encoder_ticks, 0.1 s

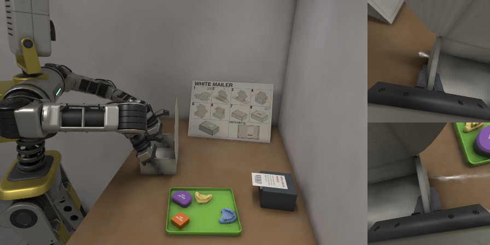R joints 89 11 -122 102 52 -72 121, 446 -39 23, 48 -12 -87, -25 -97 0, 9. L joints 54 46 -76 104 41 -62 48, 506 173 24, 49 -12 -86, -25 -97 0, 9. Torso joints 467. Base. Camera 336 -946 641, 21 89 -41, 97 -23 -1
3057,2168,665,3209,2638,1227,3427,9,2659,2576,1188,3229,2516,1343,2593,9,467,0,0,2048

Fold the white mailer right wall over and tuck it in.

3084,2204,626,3182,2624,1329,3335,0,2659,2532,1183,3219,2468,1290,2692,0,470,0,0,2048
